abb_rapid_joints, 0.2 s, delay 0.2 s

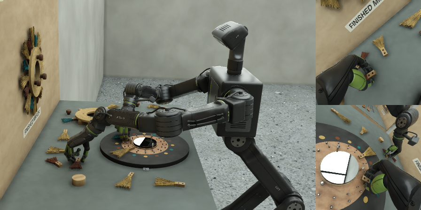R joints 58 30 -56 102 70 -73 -9, 474 -33 876, 0 0 -100, 38 92 0, 11, tips 15 34 124, 23 60 125, 6 60 125, -10 43 56, -22 41 51. L joints 85 29 -96 70 60 -54 52, 664 166 856, 0 -1 -100, -100 1 0, 20, tips 15 -29 124, 23 -65 125, 6 -65 125, -10 -40 66, -22 -39 59. Torso joints 366. Base. Camera 463 1633 1580, -7 -95 -31, -100 5 6
T_ROB_R: MoveAbsJ [57.8,30.2,-56.4,101.5,70.4,-72.8,-8.8], vmax, fine, tool0;
T_ROB_R: g_MoveTo 11.0;
T_ROB_R: Set_thumb [14.5,33.7,123.8];
T_ROB_R: Set_index [23.0,59.8,125.0];
T_ROB_R: Set_middle [6.3,59.8,125.1];
T_ROB_R: Set_ring [-9.9,43.0,56.2];
T_ROB_R: Set_little [-21.7,41.4,51.1];
T_ROB_L: MoveAbsJ [85.4,29.3,-96.0,70.0,60.5,-54.4,51.9], vmax, fine, tool0;
T_ROB_L: g_MoveTo 20.5;
T_ROB_L: Set_thumb [15.2,-29.3,124.1];
T_ROB_L: Set_index [23.5,-64.6,125.3];
T_ROB_L: Set_middle [6.3,-65.0,125.0];
T_ROB_L: Set_ring [-9.7,-40.0,66.2];
T_ROB_L: Set_little [-21.6,-38.9,59.1];
Set_torso [366.2];
Set_base [0.0,0.0,0.0];

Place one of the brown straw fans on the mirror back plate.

T_ROB_R: MoveAbsJ [57.4,30.2,-56.5,101.3,70.2,-72.4,-9.2], vmax, fine, tool0;
T_ROB_R: g_MoveTo 0.0;
T_ROB_R: Set_thumb [15.8,49.2,118.8];
T_ROB_R: Set_index [21.8,51.5,122.1];
T_ROB_R: Set_middle [5.8,51.7,121.8];
T_ROB_R: Set_ring [-10.1,42.9,55.9];
T_ROB_R: Set_little [-21.0,40.6,51.7];
T_ROB_L: MoveAbsJ [85.4,29.2,-95.9,69.8,60.5,-54.3,51.8], vmax, fine, tool0;
T_ROB_L: Set_thumb [15.5,-28.7,123.9];
T_ROB_L: Set_index [23.3,-64.6,125.3];
T_ROB_L: Set_middle [6.3,-64.4,125.0];
T_ROB_L: Set_ring [-9.8,-40.1,65.5];
T_ROB_L: Set_little [-21.4,-38.9,59.0];
Set_base [0.1,0.1,0.0];
